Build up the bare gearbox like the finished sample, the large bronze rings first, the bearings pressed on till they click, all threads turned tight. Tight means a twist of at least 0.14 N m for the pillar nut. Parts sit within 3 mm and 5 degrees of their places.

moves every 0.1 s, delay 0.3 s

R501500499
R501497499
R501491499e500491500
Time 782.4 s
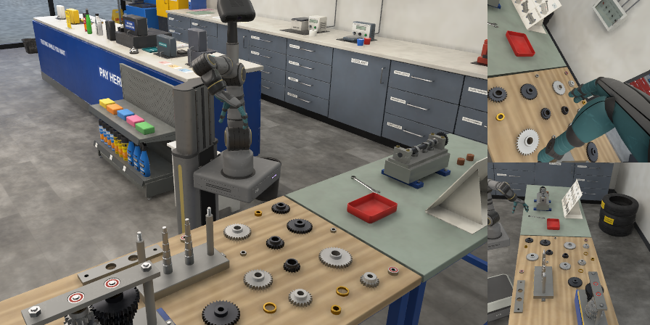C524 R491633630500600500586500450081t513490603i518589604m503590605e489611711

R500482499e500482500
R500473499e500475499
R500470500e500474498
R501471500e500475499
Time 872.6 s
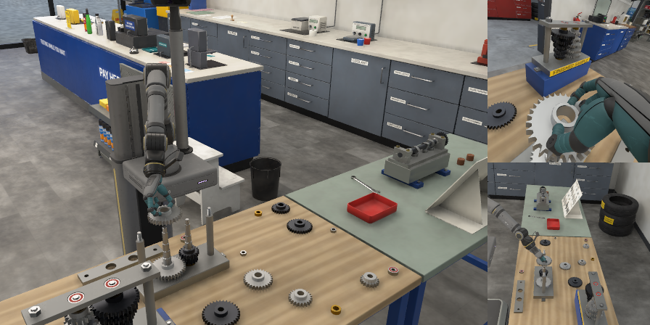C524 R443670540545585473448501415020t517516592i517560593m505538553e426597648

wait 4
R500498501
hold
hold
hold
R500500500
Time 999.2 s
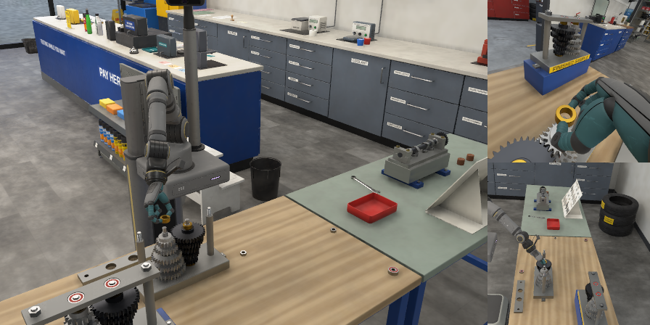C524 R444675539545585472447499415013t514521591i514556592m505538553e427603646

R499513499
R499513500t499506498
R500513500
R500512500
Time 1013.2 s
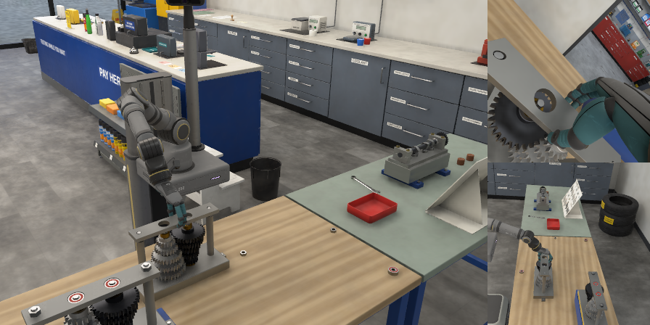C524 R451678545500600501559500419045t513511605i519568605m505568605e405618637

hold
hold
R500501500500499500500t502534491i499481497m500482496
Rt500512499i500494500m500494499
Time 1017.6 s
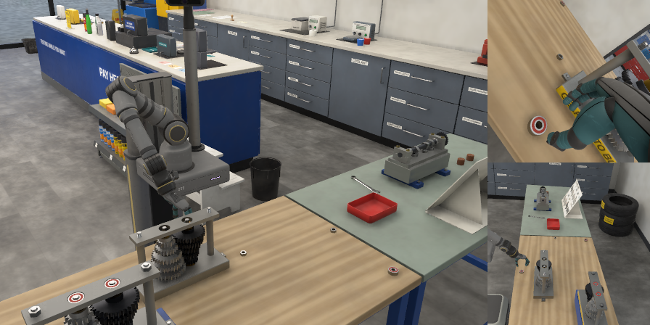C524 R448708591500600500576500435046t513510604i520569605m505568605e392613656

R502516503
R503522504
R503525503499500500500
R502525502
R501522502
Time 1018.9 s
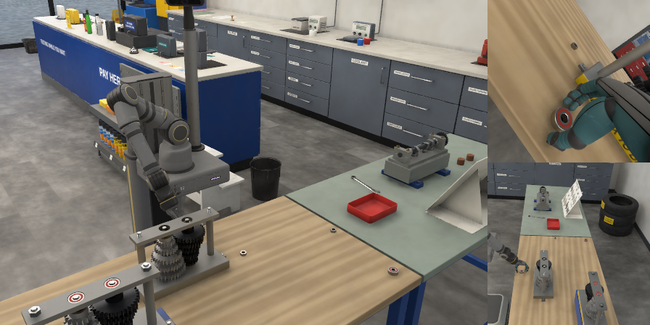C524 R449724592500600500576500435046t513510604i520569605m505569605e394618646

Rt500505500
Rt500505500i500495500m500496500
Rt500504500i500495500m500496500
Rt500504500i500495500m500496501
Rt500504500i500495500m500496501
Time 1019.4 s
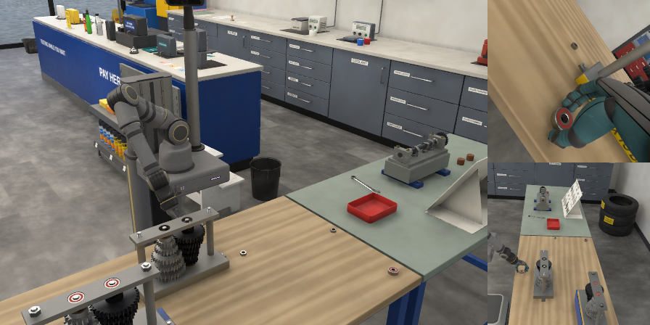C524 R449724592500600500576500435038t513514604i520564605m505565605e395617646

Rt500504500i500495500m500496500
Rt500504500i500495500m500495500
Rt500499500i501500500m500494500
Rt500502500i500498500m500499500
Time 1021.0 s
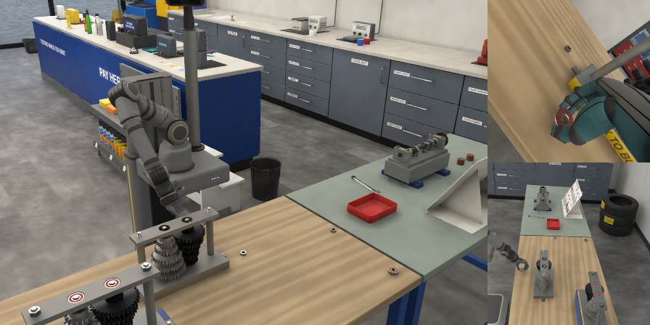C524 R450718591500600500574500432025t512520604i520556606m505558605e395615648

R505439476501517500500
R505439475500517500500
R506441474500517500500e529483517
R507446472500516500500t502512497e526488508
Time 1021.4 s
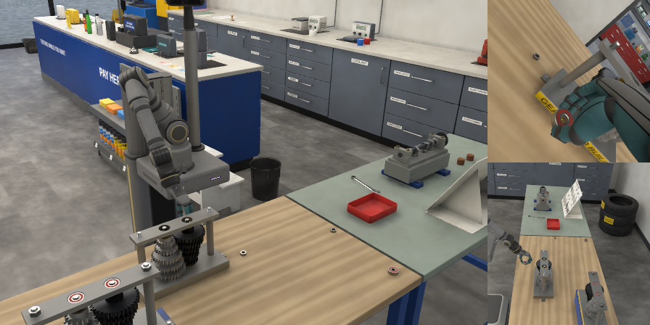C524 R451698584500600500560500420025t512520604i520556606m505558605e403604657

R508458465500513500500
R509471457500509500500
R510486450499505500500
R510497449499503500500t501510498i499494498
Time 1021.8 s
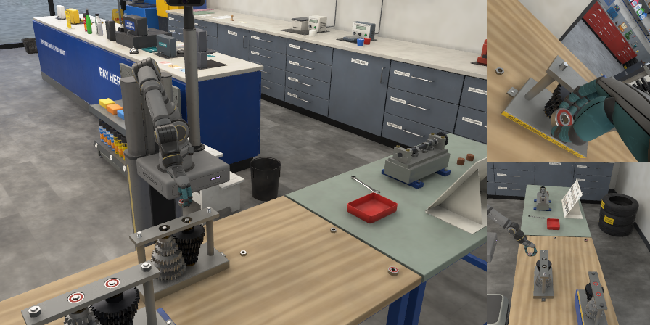C524 R453677574500600500542500409025t513520604i520556606m505558605e414598663

R508504457t501511498i499493498
R506506468
R503504482
hold
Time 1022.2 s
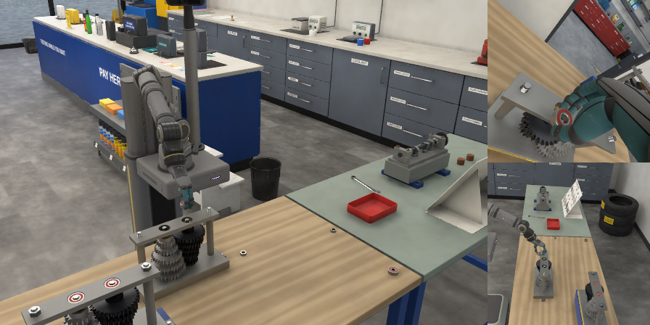C524 R457672557500600500536500407025t513520604i520557606m505558605e416602652

Rt500508498i499495499m500496499
hold
hold
R500501500m500497499
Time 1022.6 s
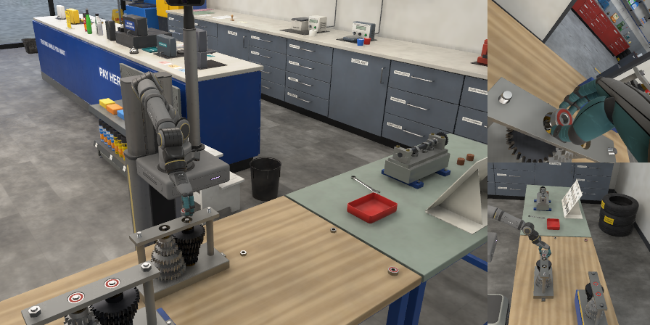C524 R458673551500600500535500406025t513520605i520556606m505558605e417606644

R501503501
R501505502
R502506502
R501506501
R501507499
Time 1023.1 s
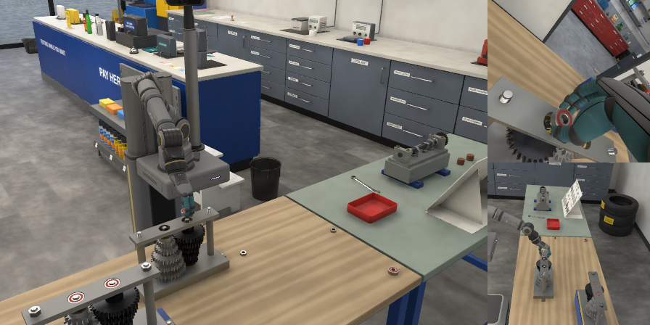C524 R458673551500600500536500407025t513519604i520556606m505558605e417606644

R500506498
R499505497
R499504498
R500504499
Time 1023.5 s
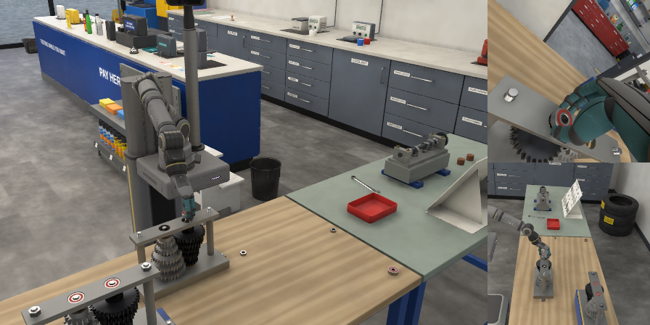C524 R459676551500600499536499407025t513519604i520556606m505558605e417606644

R500504499
hold
R500502500
Rt501510498m500496499
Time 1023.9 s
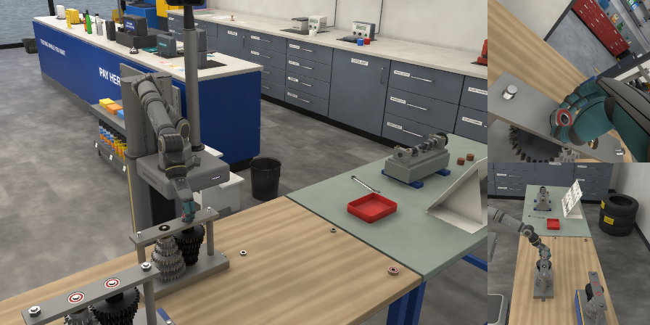C524 R458677551500600500536499407025t513519604i520556606m505558605e417607643

Rt501511498i499494499m500495499
Rt501512497i499494498
hold
Ri499493498
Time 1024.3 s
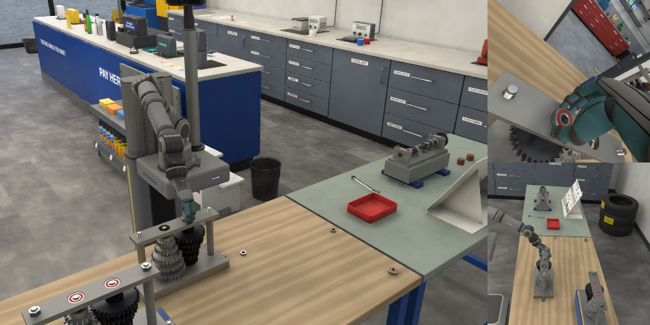C524 R458678551500600499536499407025t513519604i520556606m505558605e417607643

hold
R501501499
R501501500
hold
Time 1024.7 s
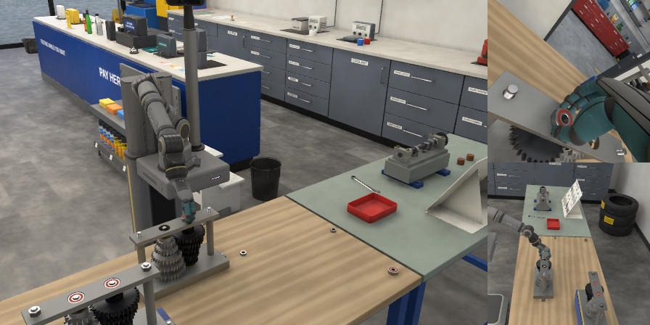C524 R458678551500600499536499407025t513520604i520557605m505558606e417607643

R500501501
R499501500
hold
R499501499
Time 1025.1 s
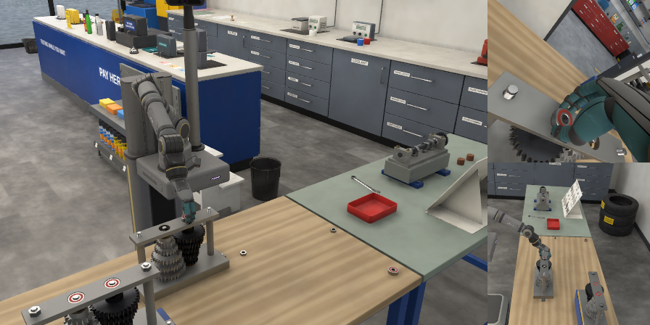C524 R459678551500600499536499407024t513520604i520556605m505558606e417607643

R500501499
R501501499
R501501500
R500501500
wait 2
Rt500506499i500497499m500497499
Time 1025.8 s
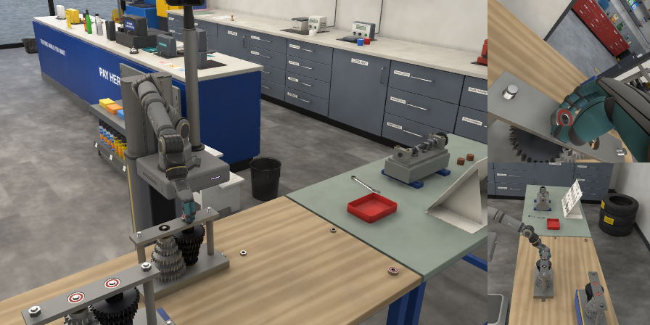C524 R459678551500600499536499407024t513520604i520556605m505558606e417607643

Rt499500500i500499500m500499500
Rt500499500i500501500m500501500
Rt500498500i500502500m500502500
Rt500498500i500503500m500503500
Rt500497500i500503500m500504500
Rt500492500i499510500m500509500
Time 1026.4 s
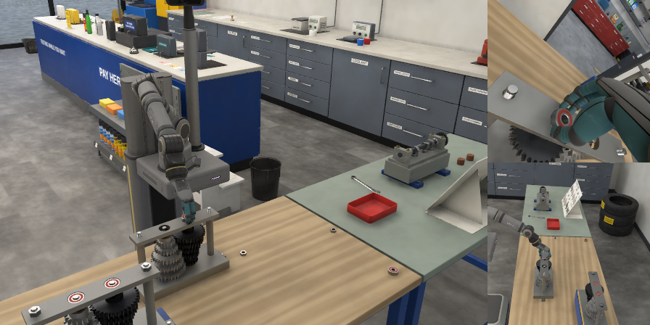C524 R458678551500600499536499407026t513518604i520557605m505558606e417607643

Rt500491500i499511500m500509500
Rt500492500i499510500m500508500
Rt500497500i500504500m500506500
R500499500t500502500i500499500
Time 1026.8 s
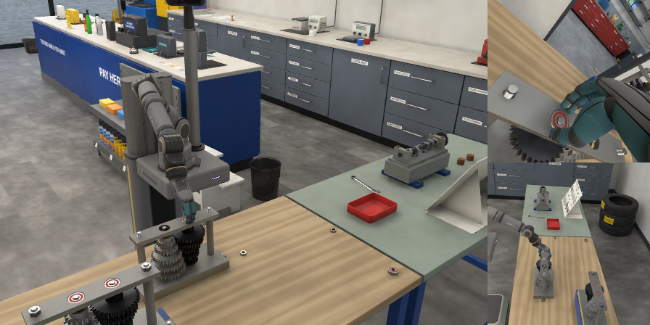C524 R458678551500600499536499407036t513514604i520563605m505564605e417607643

R499496501i501497500
R499492501t500507500i500495500m500495500
R499488501t500512500i500491500m500489500
R500486500t500512500i500488500m500488500
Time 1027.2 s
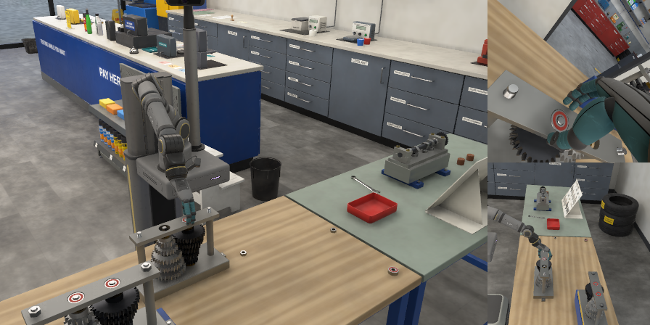C524 R458678551500600499536499407046t513510604i520568605m505570605e417607643

R500486500t500510500i500488500m500488500
R500487499t500501500i500497500m500496500
R500490499t501510497i499495498m500495498
R500493499t500499500i500497500m500498500
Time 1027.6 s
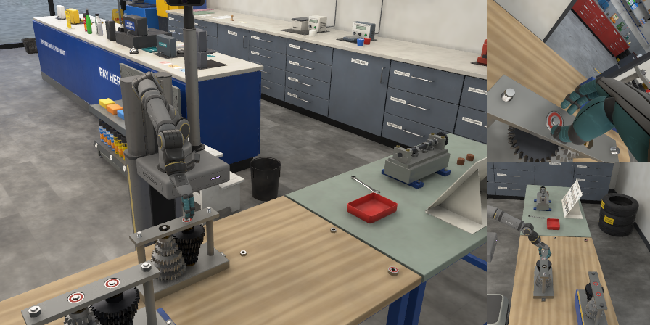C524 R458674551500600500536499407025t513522604i520558605m505560605e417606644

Rt500502500m500496500
Rt499499501
Rt500502500i500498500m500499500
Rt501514496i499492498m500494498
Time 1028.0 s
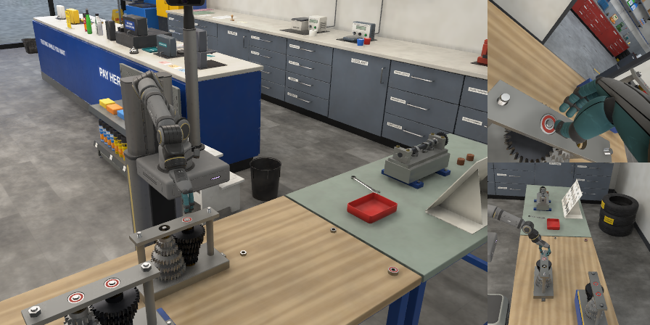C524 R458670551500600499536499407014t513527603i520552605m505554604e417605645

Rt500500501i500499500m500499501
Rt500507498i500496499m500496499
Rt502516493i499492496m500491496
Rt500497501i500503500m500501500
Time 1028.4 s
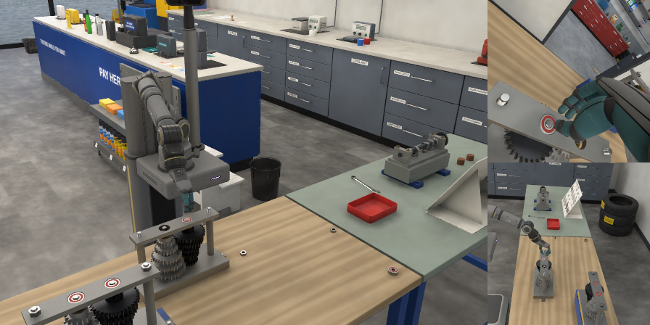C524 R458670551500600499536499407005t513532603i519548605m505550604e417605645

hold
Rm500506503
hold
hold
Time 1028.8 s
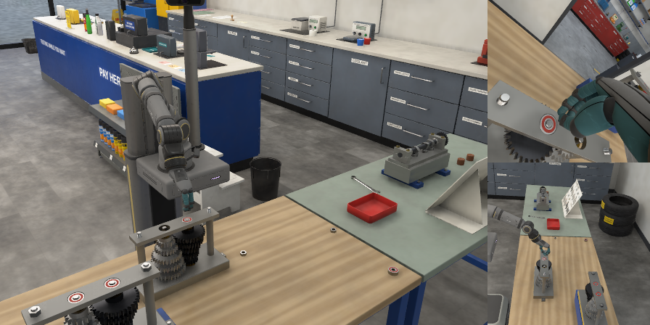C524 R458670551500600500536500407000t513536602i519547604m505547603e417605645

R500503500
R500507500e496503497
R500512500
R500516500
R500518500
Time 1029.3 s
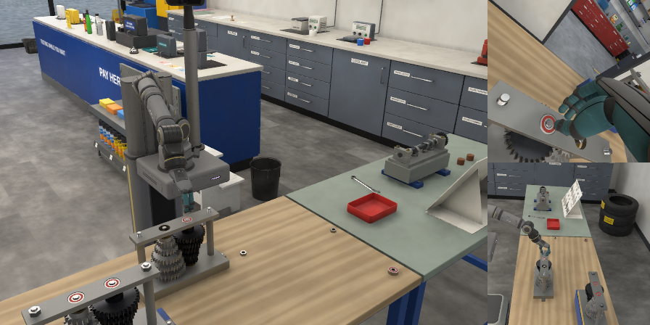C524 R458670551500600499536499407010t513528604i520551605m505551605e417605645

R500519500
R501516499
R501513499
R500514500i501500501
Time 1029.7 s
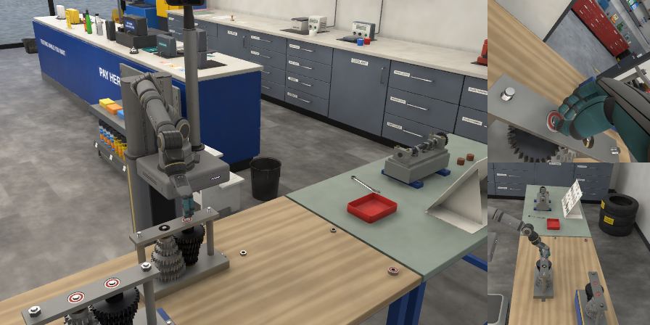C524 R458676551500600500535500407010t513528604i520551605m505551605e416607644

R500516500
R500517500i501501501
R500518500
hold
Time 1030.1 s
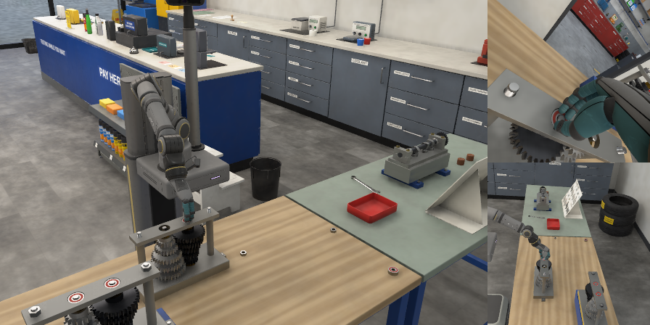C524 R458678551500600498536498407010t513527604i519550605m505550605e417607643

hold
R500516500
R500513500i501502501
R500506500
R500498500
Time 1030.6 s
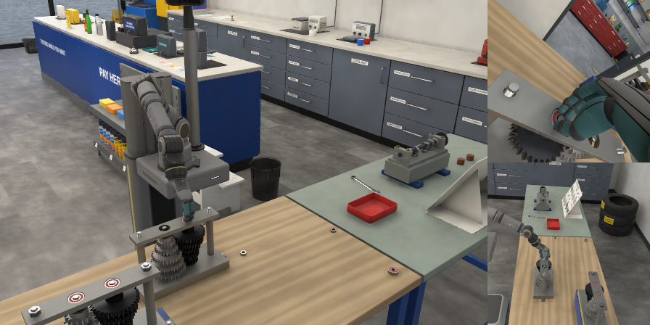C524 R458678551500600498535498406010t513527604i520550605m505551605e417607643

R500489500m500501501
R500480500
R500477500
R500482500i500499499m500499499
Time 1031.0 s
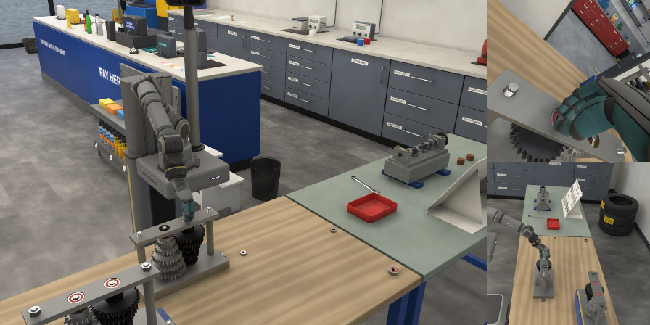C524 R458678551500600500535500406010t513528604i520551605m505551605e417607643

R500489500
hold
R500499500
hold
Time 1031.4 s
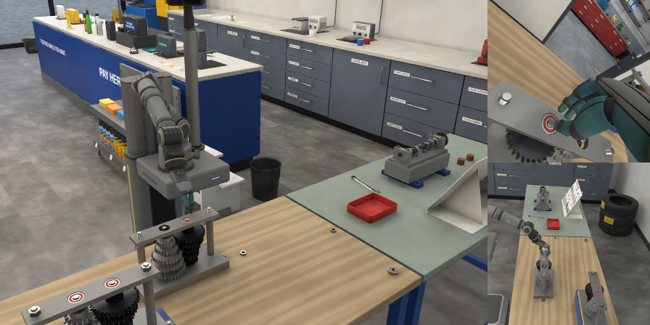C524 R458671551500600499536499407010t513528604i521551605m505551605e417606645

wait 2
R506499502500499500500t500497500i499503500m500504500
R514499506500498500500t500491500i499509500m500509500
R528498513500496500500t500486500i500514500m500514500
R539500519500495500500t500485500i500515500m500515500
R549503524500494500500t500489500
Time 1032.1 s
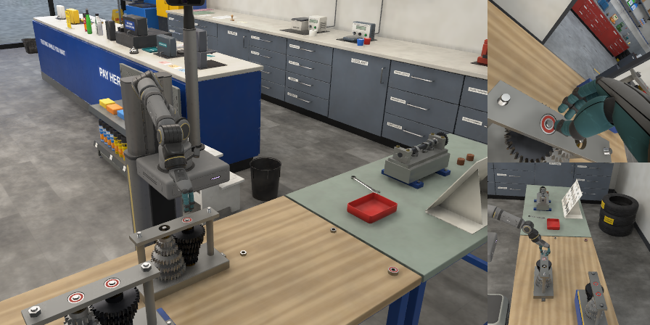C524 R458670551500600500536499407011t513528604i520551605m505551605e417605645

R554509527500494500500e517496502
R556514528501493500500e518498499
R556519528501493500500e520500497
R556521528500493500500e524501496
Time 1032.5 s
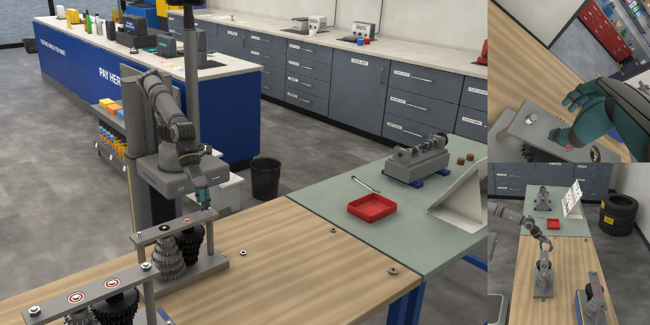C524 R471670557500600499541499409041t513513605i520567605m505567605e421603647

R556522528500493500500
R555522528500493500500
R555522528500493500500
R555522528500493499500
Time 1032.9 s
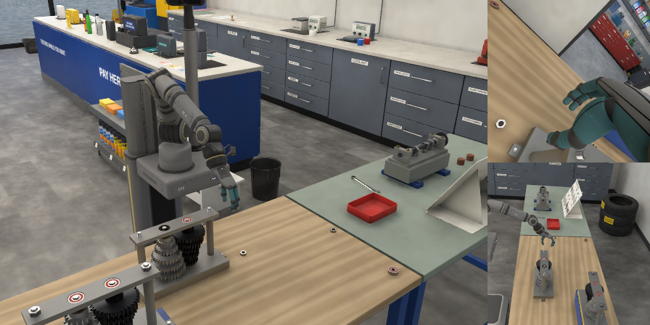C524 R491676568500600500548500413046t513510605i520568605m505569605e429603646

R556522528500493499500
R556522527500493500500
R556522527500493500500
R555521528500493500500e533518493
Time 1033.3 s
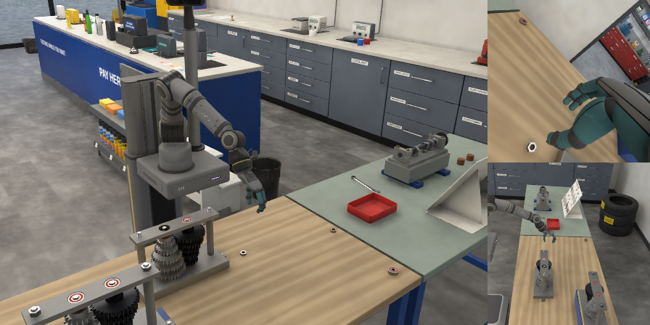C524 R511684578500600500556500417046t513510605i520568605m505569605e439605644

R555522528499493499500e533521494
R555521528499493499500
R555522528500493499500
R555521527500493500500
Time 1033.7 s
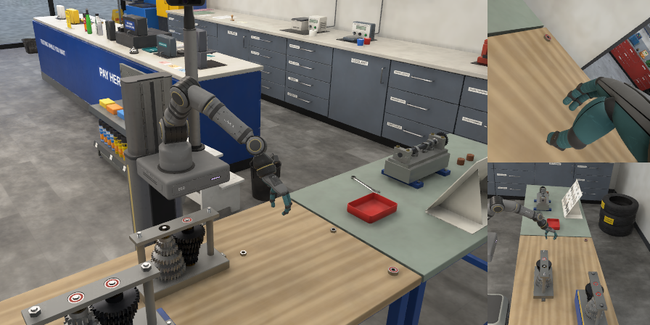C524 R531692588499600500563501422046t513510605i520568605m505569605e452611641

R555522527500493500500
R552520526499493499500
R547518524500494499500
R536514518500495499500
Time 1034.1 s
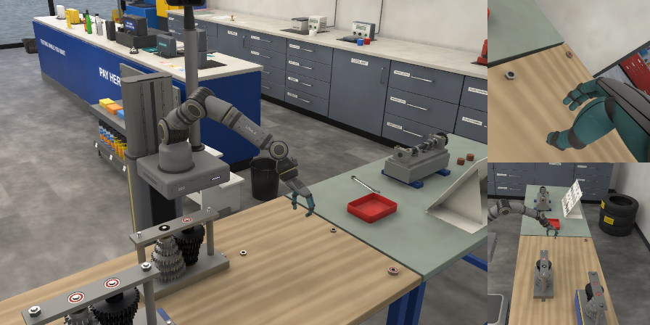C524 R552700598500600500569500428046t513510605i520568605m505569605e465620640

R525510512500496499500
R513505505
R505501502
hold
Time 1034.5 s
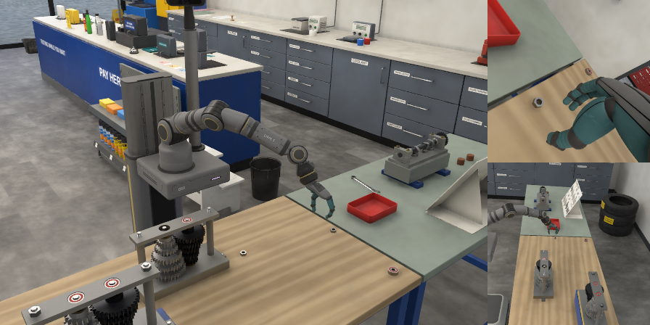C524 R569707607499600500575501434046t513510605i520568605m505569605e477632642

hold
hold
R499499499
hold
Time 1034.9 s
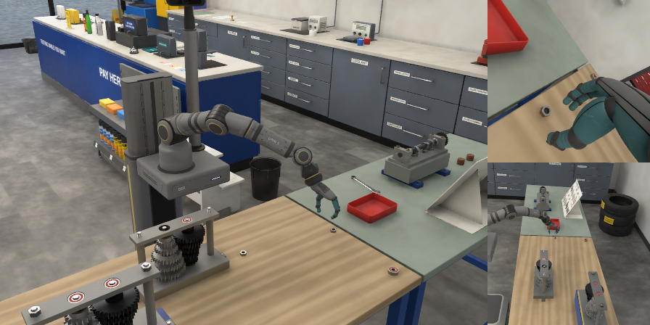C524 R572709609500600500576500435046t513510605i520568605m505569605e479635643

hold
R498498499
hold
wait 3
B506500500
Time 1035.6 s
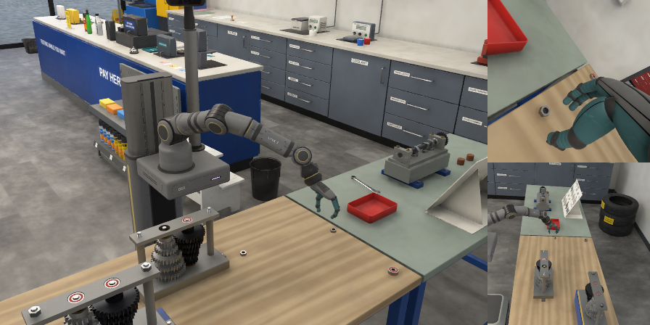C524 R572708609500600500576500435046t513510605i520568605m505569605e479635643

B517500500
B529500500
B540500500
B550500500
B558499500
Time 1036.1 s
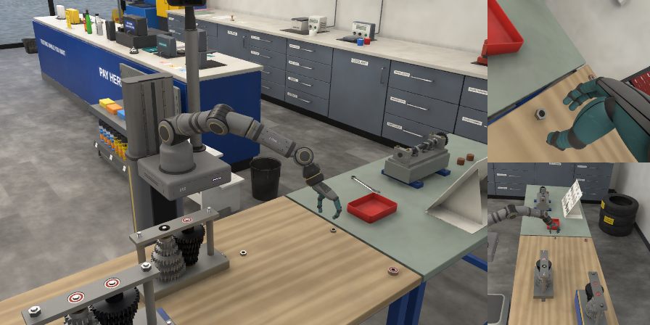C524 R574708606501600500576499435046t513510605i520568605m505569605e481635641

B563499500
B566500500
B567500499
R500500500 B566500499
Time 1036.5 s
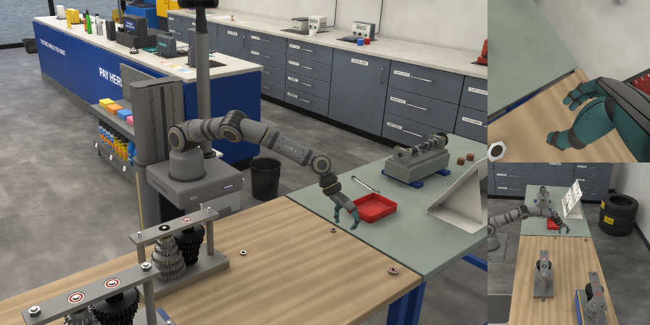C524 R587708588500600500576500435046t513510605i520568605m505569605e492635624

B562499500
B555500500
B547500500
B537500500
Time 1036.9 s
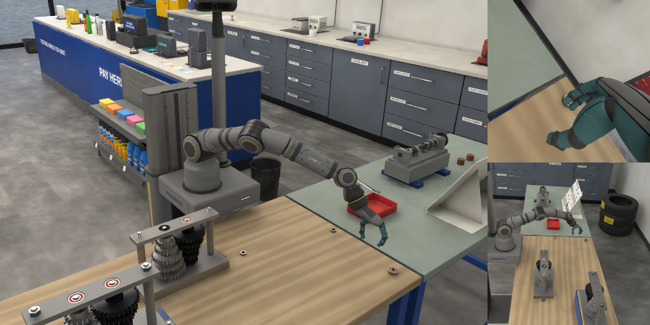C524 R604709565500600500576500435046t513510605i520568605m505569605e508635602

B526500500
B514500500
hold
hold
